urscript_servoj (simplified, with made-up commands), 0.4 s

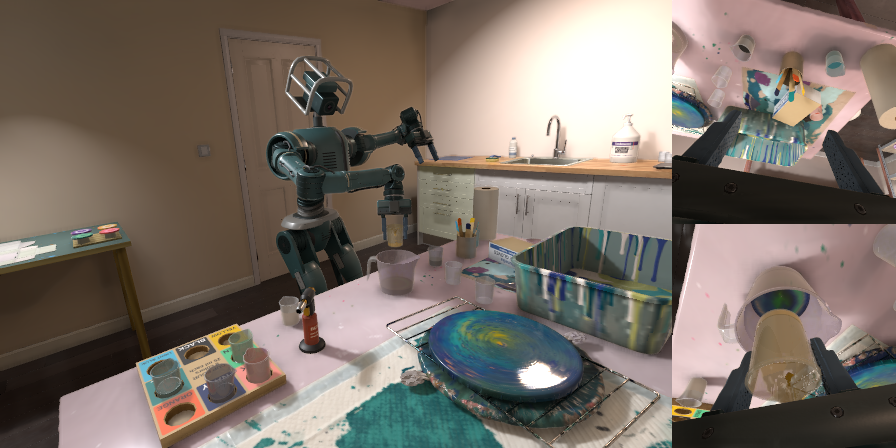R joints 76 32 -86 102 -118 101 -53, 475 -164 180, 17 -29 -94, 86 51 0, 55. L joints 108 73 -82 132 89 -83 46, 408 246 389, 49 -13 -86, 26 97 0, 87. Torso joints 424. Base. Camera 1028 -1138 539, -61 74 -26, 78 62 -7
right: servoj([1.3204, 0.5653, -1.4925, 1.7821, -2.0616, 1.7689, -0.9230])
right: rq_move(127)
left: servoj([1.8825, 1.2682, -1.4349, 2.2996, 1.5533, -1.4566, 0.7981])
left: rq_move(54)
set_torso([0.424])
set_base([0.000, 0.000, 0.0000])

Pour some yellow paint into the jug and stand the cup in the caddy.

right: servoj([1.3021, 0.6755, -1.4805, 1.8535, -2.0520, 1.7806, -0.8538])
right: rq_move(142)
left: servoj([1.8828, 1.2678, -1.4347, 2.3000, 1.5533, -1.4571, 0.7989])
set_base([0.000, 0.000, -0.0001])
